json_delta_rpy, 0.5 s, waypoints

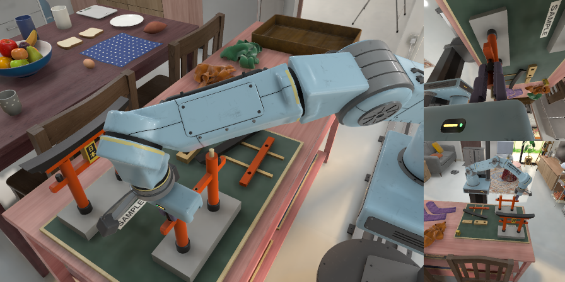R 493 504 194, 0 -17 -99, 100 0 0, 12. Base. Camera 232 748 660, 41 -63 -66, -85 -52 -3

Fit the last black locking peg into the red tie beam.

{"arm": {"position": {"x": 0.3, "y": -0.7, "z": -15.4}, "rotation": {"roll": -0.2, "pitch": 0.1, "yaw": 0.0}, "grip": 0.00}, "base": {"forward": 0.1, "left": -0.1, "turn_left": 0.0}}
